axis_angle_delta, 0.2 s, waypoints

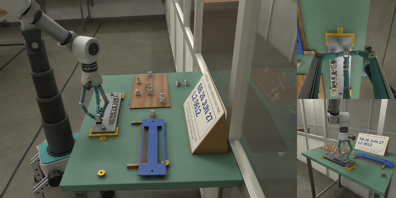R 170 -553 59, -2 -3 -100, -60 80 -2, 12, tips 0 -14 198, 14 8 199, -7 4 197. Base. Camera 9 -1524 680, 33 80 -50, 91 -40 -5

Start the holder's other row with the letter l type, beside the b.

position: 0.1 0.0 0.0; gripper: 0.0; thumb: 0.0 0.9 -0.3; index: -1.1 -1.2 -0.6; middle: 0.2 -0.2 -0.1
base: 0.0 0.0 0.0
